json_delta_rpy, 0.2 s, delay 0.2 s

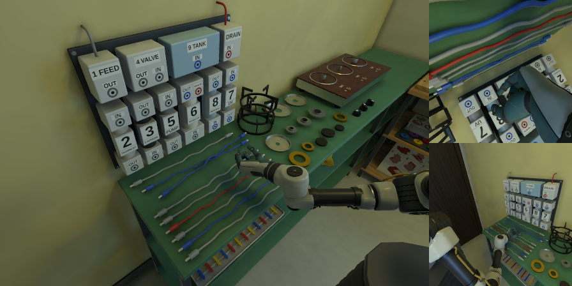R 404 -495 901, 40 -92 6, 80 31 -52, 11, tips 15 28 124, 15 65 125, 6 44 74, -10 40 66, -21 39 60. Base. Camera 388 119 1481, 15 -73 -67, -98 -21 1

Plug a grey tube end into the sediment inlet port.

{"arm": {"position": {"x": -9.5, "y": -10.8, "z": -1.1}, "rotation": {"roll": 9.8, "pitch": -4.8, "yaw": -9.5}, "grip": 0.12}}
